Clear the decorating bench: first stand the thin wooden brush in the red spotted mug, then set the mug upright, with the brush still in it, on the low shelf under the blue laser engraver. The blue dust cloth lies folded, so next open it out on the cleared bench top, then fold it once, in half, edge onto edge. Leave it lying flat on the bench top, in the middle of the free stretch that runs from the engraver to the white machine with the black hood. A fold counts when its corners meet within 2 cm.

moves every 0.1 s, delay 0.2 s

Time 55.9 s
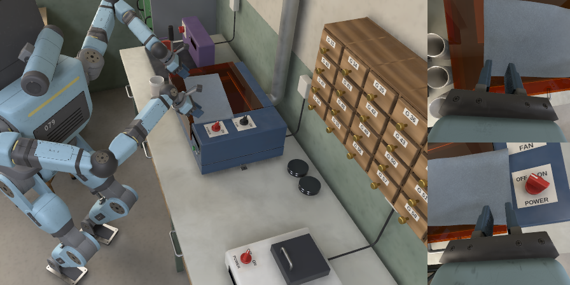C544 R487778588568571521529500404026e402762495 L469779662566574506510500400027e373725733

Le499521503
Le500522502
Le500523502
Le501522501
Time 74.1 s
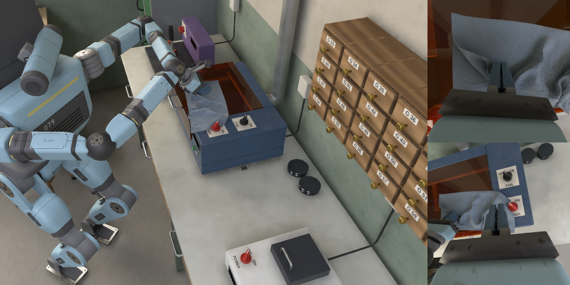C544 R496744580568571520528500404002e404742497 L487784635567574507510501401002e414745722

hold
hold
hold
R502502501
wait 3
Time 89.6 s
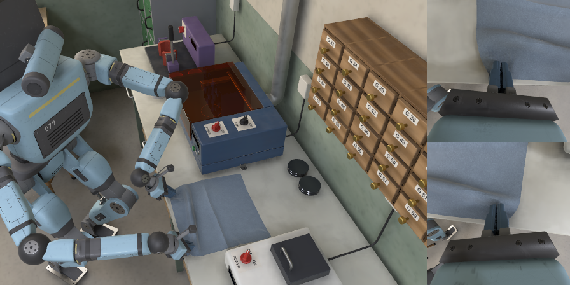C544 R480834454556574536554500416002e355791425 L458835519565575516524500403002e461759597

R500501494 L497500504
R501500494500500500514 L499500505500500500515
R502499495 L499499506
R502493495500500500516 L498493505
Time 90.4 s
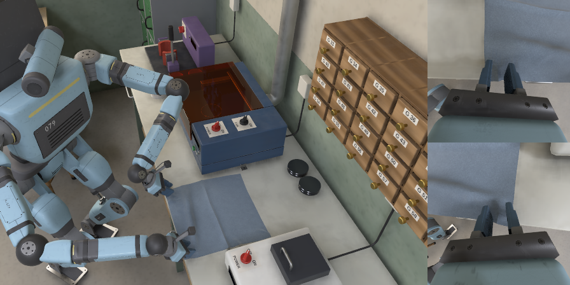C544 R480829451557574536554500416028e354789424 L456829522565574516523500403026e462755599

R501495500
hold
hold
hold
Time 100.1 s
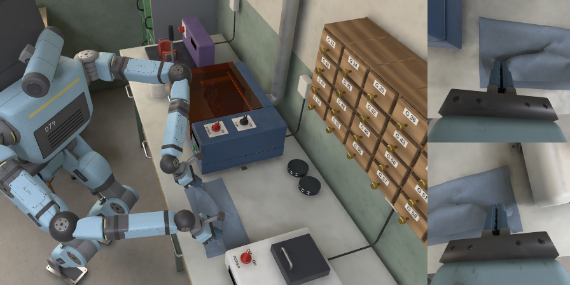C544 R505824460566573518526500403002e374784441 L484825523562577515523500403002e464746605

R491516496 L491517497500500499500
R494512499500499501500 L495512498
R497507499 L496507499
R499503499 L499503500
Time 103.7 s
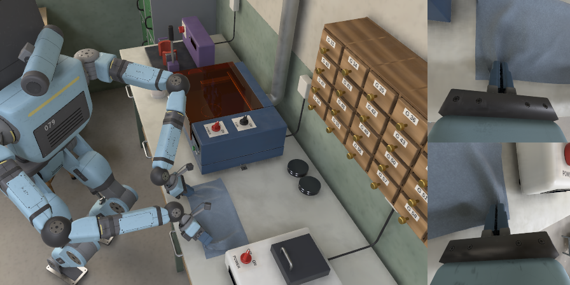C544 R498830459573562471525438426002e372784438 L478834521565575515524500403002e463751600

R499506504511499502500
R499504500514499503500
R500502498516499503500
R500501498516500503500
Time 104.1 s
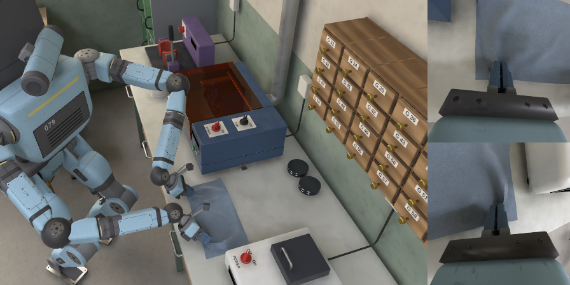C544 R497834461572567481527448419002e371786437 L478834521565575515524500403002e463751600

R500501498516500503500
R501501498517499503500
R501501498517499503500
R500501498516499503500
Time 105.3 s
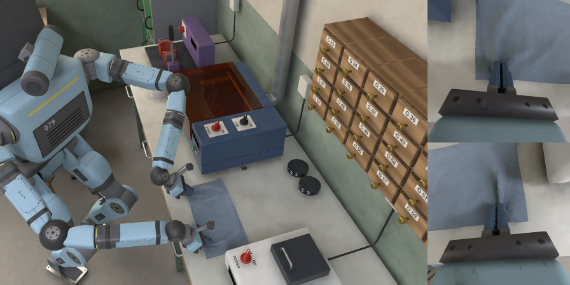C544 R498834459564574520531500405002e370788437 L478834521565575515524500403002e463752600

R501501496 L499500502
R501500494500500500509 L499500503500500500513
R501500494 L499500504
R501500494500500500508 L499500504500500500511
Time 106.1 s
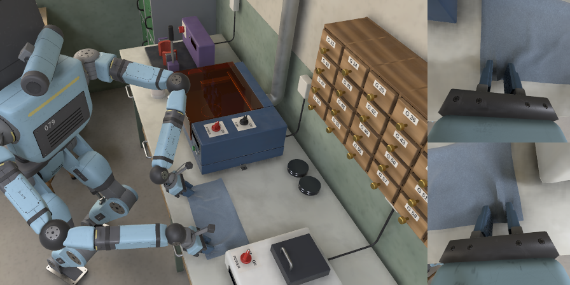C544 R498834456564574521531500405034e370787437 L477834524565574516524500403030e463751602

R500480497 L499481502
R498470499500500500514 L498471500500500500515e502481504
R495462498 L494461498
R492456497500500500513 L491456496500500500515
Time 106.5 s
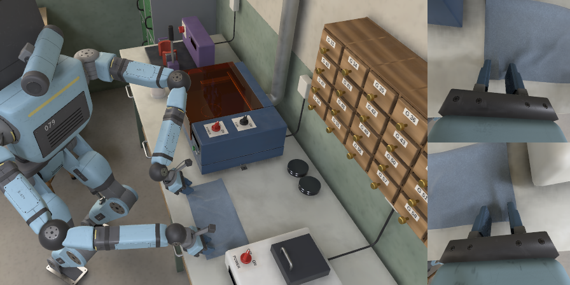C544 R498828454564574521531500405044e369784435 L477828524565574516524500403040e464746604

R490454497 L490454496
R490455496500500500505 L490455497500499500505e498473501
R492465497 L492466498
R495478499 L494478498
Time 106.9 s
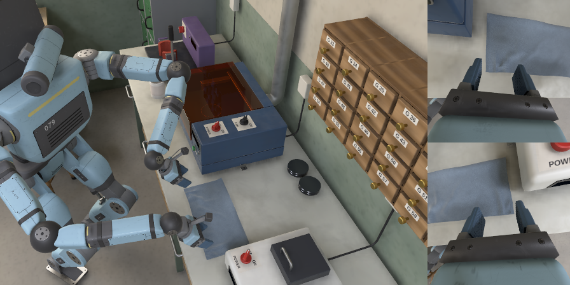C544 R495809453564574520531500405066e366776427 L473809523565574516523500403065e464734606

R498490499 L498490499
hold
hold
hold
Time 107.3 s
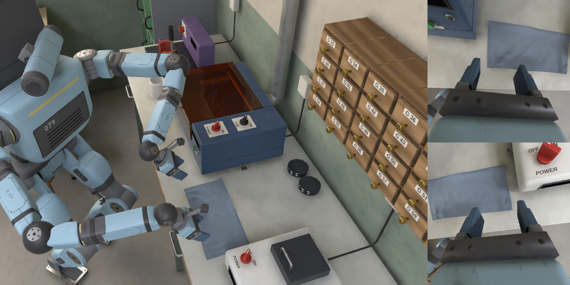C544 R492800452564574520531500405066e365773425 L471800522565574516524500403065e464731606

hold
hold
hold
hold
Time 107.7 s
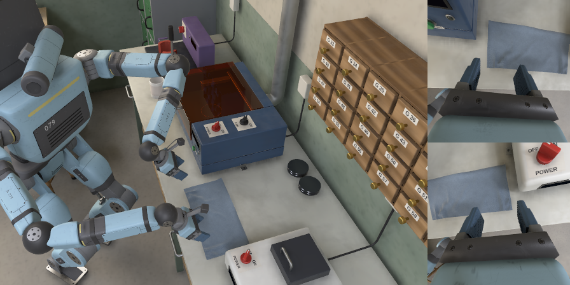C544 R493800452564574520531500405066e365773425 L471800522565574516524500403065e464731606

hold
hold
hold
hold
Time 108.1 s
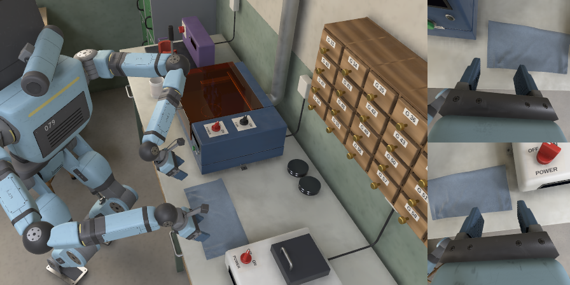C544 R493800452564574520531500405066e365773425 L471800522565574516524500403065e464731606

done
